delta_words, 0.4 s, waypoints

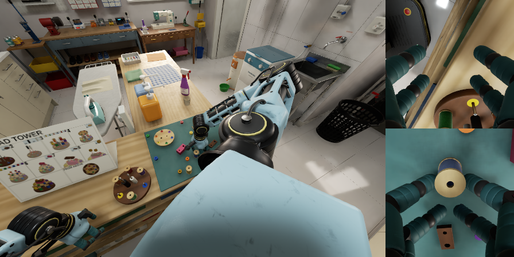R 35 633 362, 0 100 0, -66 0 75, 23, tips 19 -19 131, 19 20 131, -19 12 128, -19 -11 128. L -375 607 17, 0 100 0, -78 1 62, 48, tips 19 32 131, 19 -32 131, -19 -32 131, -19 32 131. Base. Head -60 50. Camera 684, 0 77 63, 100 0 0

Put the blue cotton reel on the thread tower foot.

R left 2 up 15 near 2 tipaway 0 close 14t500504499i500494498m500504502r500496502 L right 0 close 1t500500500i500500500m500500500r500501500 E500500
